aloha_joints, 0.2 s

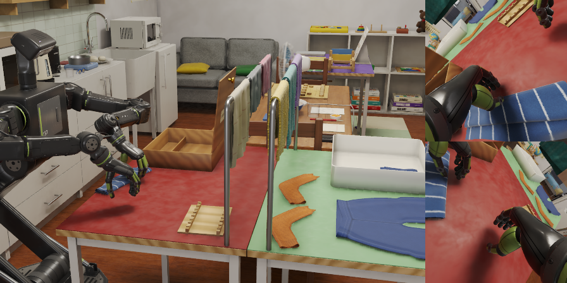R joints 97 66 -102 113 -95 47 -171, 471 -226 834, 0 0 -100, 76 65 0, 50, tips 15 14 125, 21 79 126, 4 80 125, -12 80 122, -27 82 109. L joints 76 20 -86 119 39 -97 93, 427 -10 806, 3 -3 -100, -100 3 -3, 22, tips 15 -28 124, 21 -66 125, 4 -65 125, -12 -66 122, -28 -68 109. Torso joints 289. Base. Camera 1137 -1747 1527, -22 93 -30, 97 22 -1
[1.328, 0.342, -1.504, 2.069, 0.681, -1.692, 1.616, 0.23, 0.015, -0.028, 0.124, 0.021, -0.066, 0.125, 0.004, -0.065, 0.125, -0.012, -0.066, 0.122, -0.028, -0.068, 0.109, 1.694, 1.156, -1.777, 1.976, -1.653, 0.827, -2.988, 0.52, 0.015, 0.014, 0.125, 0.021, 0.079, 0.126, 0.004, 0.080, 0.125, -0.012, 0.080, 0.122, -0.027, 0.082, 0.109, 0.289, 0.000, 0.000, 0.000]

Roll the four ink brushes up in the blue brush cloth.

[1.322, 0.339, -1.506, 2.092, 0.677, -1.713, 1.633, 0.25, 0.015, -0.026, 0.125, 0.021, -0.065, 0.125, 0.004, -0.065, 0.125, -0.012, -0.066, 0.122, -0.028, -0.069, 0.109, 1.694, 1.156, -1.777, 1.977, -1.654, 0.827, -2.988, 0.52, 0.015, 0.014, 0.125, 0.021, 0.079, 0.126, 0.004, 0.080, 0.125, -0.012, 0.080, 0.122, -0.027, 0.083, 0.109, 0.289, 0.000, 0.000, 0.000]
